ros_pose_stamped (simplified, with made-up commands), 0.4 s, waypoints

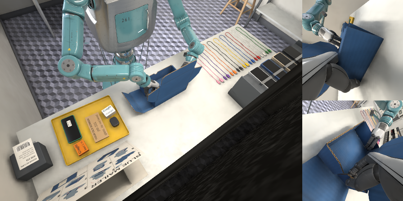R 502 -109 47, 26 -20 -94, 4 98 -20, 0, tips 15 39 124, 22 51 125, 5 51 123. L 519 111 19, 52 -14 -84, -3 98 -19, 4, tips 14 -36 124, 20 -53 125, 4 -55 126. Base. Camera 892 -429 890, -38 32 -87, 56 83 6
right_pose: {position: {x: 0.5016, y: -0.1085, z: 0.0470}, orientation: {x: 0.007, y: 0.986, z: -0.102, w: 0.133}}
right_gripper: {position: 0.0000}
right_thumb: {thumb_x: 0.0153, thumb_y: 0.0386, thumb_z: 0.1240}
right_index: {index_x: 0.0220, index_y: 0.0508, index_z: 0.1251}
right_middle: {middle_x: 0.0046, middle_y: 0.0510, middle_z: 0.1233}
left_pose: {position: {x: 0.5190, y: 0.1111, z: 0.0191}, orientation: {x: -0.040, y: 0.959, z: -0.085, w: 0.267}}
left_gripper: {position: 0.0036}
left_thumb: {thumb_x: 0.0139, thumb_y: -0.0357, thumb_z: 0.1241}
left_index: {index_x: 0.0202, index_y: -0.0533, index_z: 0.1245}
left_middle: {middle_x: 0.0041, middle_y: -0.0554, middle_z: 0.1262}
base: {forward: 0.0000, left: 0.0000, turn_left: 0.000}

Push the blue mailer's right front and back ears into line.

right_pose: {position: {x: 0.4979, y: -0.1093, z: 0.0383}, orientation: {x: 0.006, y: 0.986, z: -0.103, w: 0.130}}
right_thumb: {thumb_x: 0.0192, thumb_y: 0.0671, thumb_z: 0.1103}
right_index: {index_x: 0.0190, index_y: 0.0325, index_z: 0.1156}
right_middle: {middle_x: 0.0046, middle_y: 0.0460, middle_z: 0.1209}
left_pose: {position: {x: 0.5192, y: 0.1111, z: 0.0185}, orientation: {x: -0.041, y: 0.959, z: -0.086, w: 0.266}}
left_gripper: {position: 0.0000}
left_thumb: {thumb_x: 0.0160, thumb_y: -0.0652, thumb_z: 0.1103}
left_index: {index_x: 0.0196, index_y: -0.0370, index_z: 0.1166}
left_middle: {middle_x: 0.0047, middle_y: -0.0453, middle_z: 0.1213}
